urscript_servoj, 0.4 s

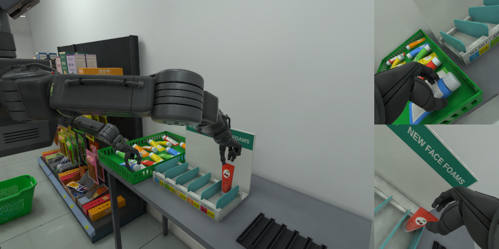R joints 96 60 -119 89 62 -35 50, 608 -357 187, 5 0 -100, 100 -3 5, 31, tips 12 18 105, 20 61 106, 5 61 106, -8 34 55, -18 33 50. L joints 44 37 -82 112 16 -70 84, 450 64 61, -4 -14 -99, -100 1 4, 33, tips 12 -16 104, 20 -61 105, 5 -63 105, -8 -34 49, -18 -35 44. Torso joints 828. Base. Camera -7 -740 535, 69 67 -28, 70 -71 1
servoj([1.6769, 1.0443, -2.0693, 1.5457, 1.0737, -0.6085, 0.8792]) # right
rq_move(158) # right
set_thumb([0.012, 0.018, 0.105]) # right
set_index([0.020, 0.061, 0.106]) # right
set_middle([0.005, 0.061, 0.106]) # right
set_ring([-0.008, 0.034, 0.055]) # right
set_little([-0.018, 0.033, 0.050]) # right
servoj([0.7744, 0.6518, -1.4248, 1.9534, 0.2828, -1.2201, 1.4576]) # left
rq_move(150) # left
set_thumb([0.012, -0.016, 0.104]) # left
set_index([0.020, -0.061, 0.105]) # left
set_middle([0.005, -0.063, 0.105]) # left
set_ring([-0.008, -0.034, 0.049]) # left
set_little([-0.018, -0.035, 0.044]) # left
set_torso([0.828])
set_base([0.000, 0.000, 0.0000])

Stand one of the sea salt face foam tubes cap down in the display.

servoj([1.7827, 1.0978, -2.0570, 1.6854, 1.3277, -0.6015, 0.4998]) # right
rq_move(155) # right
set_thumb([0.012, 0.017, 0.105]) # right
set_middle([0.005, 0.062, 0.106]) # right
set_little([-0.018, 0.033, 0.049]) # right
servoj([0.8764, 0.7237, -1.4093, 2.1439, 0.3073, -1.2681, 1.3632]) # left
rq_move(196) # left
set_thumb([0.014, -0.038, 0.099]) # left
set_index([0.019, -0.050, 0.103]) # left
set_middle([0.005, -0.051, 0.102]) # left
set_ring([-0.009, -0.035, 0.048]) # left
set_little([-0.018, -0.036, 0.043]) # left
set_torso([0.827])
set_base([0.000, 0.000, 0.0001])
